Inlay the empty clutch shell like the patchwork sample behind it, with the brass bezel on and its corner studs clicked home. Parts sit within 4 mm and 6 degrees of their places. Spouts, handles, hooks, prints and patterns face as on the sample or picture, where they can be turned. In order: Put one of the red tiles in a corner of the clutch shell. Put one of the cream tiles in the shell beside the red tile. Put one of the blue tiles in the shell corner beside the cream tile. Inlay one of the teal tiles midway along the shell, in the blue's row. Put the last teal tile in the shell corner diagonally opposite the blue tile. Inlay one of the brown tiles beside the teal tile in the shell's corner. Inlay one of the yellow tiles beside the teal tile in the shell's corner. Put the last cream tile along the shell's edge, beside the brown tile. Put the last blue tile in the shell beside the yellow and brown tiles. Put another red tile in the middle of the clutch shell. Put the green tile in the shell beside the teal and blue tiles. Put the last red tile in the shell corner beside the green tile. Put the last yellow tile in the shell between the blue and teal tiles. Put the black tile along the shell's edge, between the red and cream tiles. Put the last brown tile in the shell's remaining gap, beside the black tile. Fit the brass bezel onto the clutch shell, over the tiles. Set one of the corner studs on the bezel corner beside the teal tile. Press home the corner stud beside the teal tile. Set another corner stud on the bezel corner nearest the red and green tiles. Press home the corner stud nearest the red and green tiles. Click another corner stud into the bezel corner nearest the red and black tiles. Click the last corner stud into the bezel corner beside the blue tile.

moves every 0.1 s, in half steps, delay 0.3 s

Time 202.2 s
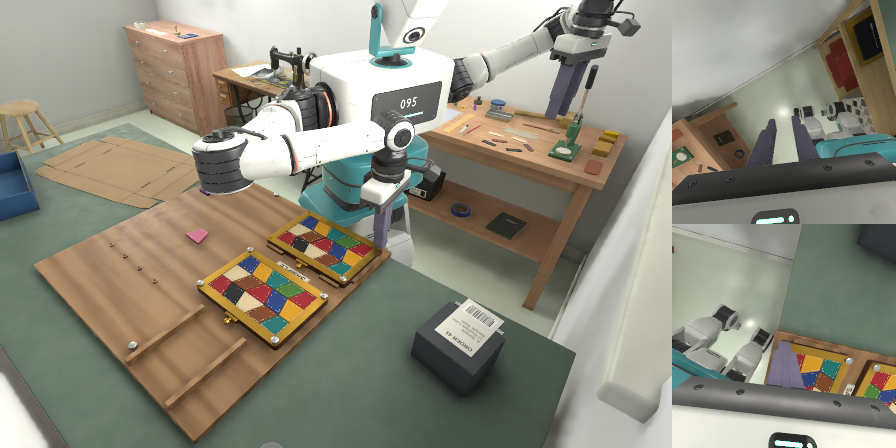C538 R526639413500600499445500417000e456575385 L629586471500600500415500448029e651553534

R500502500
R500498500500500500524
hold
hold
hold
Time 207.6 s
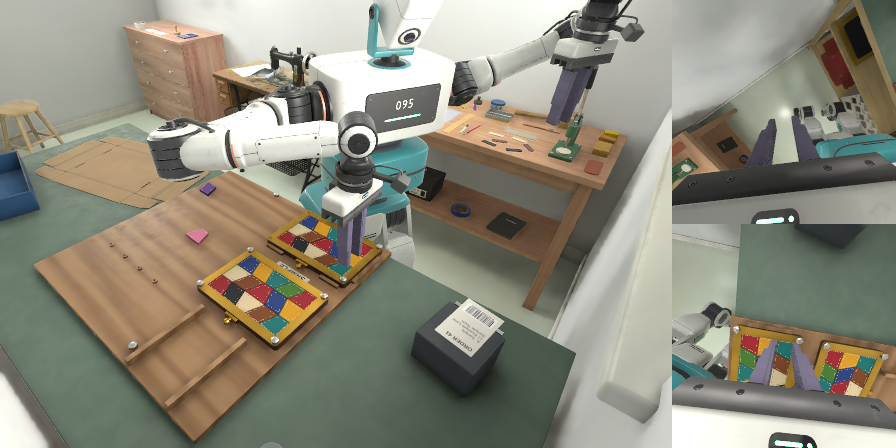C538 R506633395500600500439500421029e432576399 L626586459500600500410500457029e653553520

B500500443
R500500500 B500500454
B500500469
L501500501 B500500485
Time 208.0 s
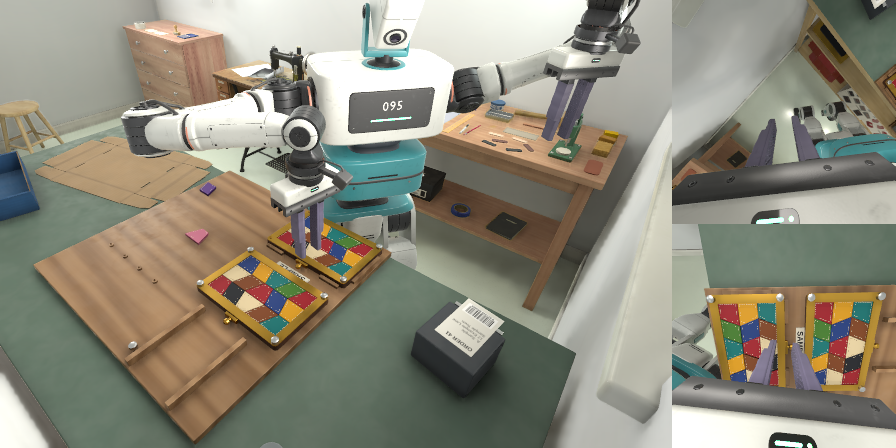C538 R483633402500600500423500437029e409576425 L613586437500600500402500478029e654553488

R503500500 L503500503
hold
hold
hold
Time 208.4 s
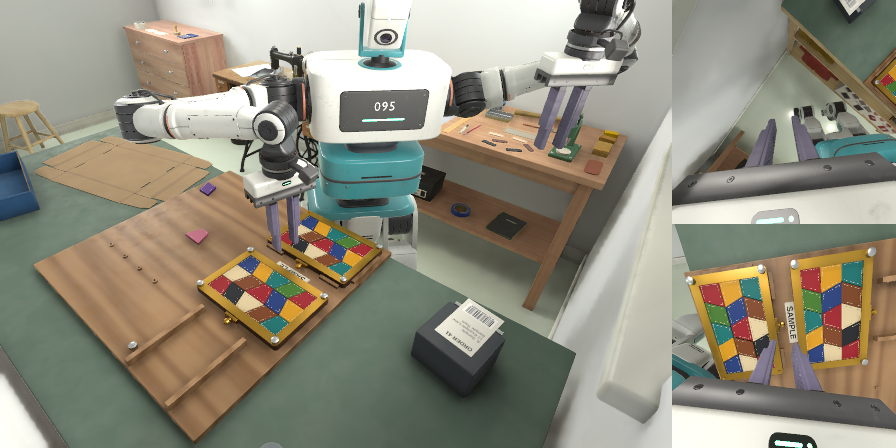C538 R475633405500600500418500443029e405576431 L608586430500600500401500486029e653553480

R484500485
R465500467500498500500
R441502443
R424504426500496500500
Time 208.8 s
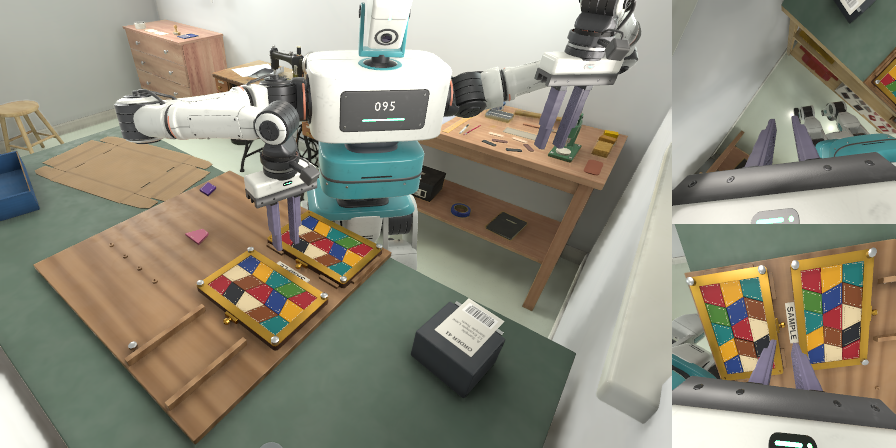C538 R475633405500600500418500443029e405576431 L608586431500600500401500486029e653553480

R412504418500494500500
R409502415500494500500
R409502412499494501500
R409504412499492501500
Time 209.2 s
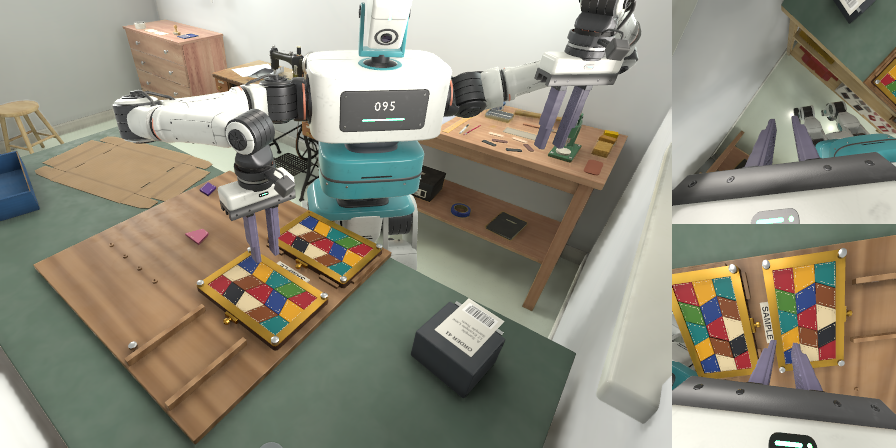C538 R463634394501600500419501441029e402578435 L608586430500600500401500486029e653553480

R409504412499492501500e511494486
R411502411499492501500
R412502412497494500500
R415506415499494501500
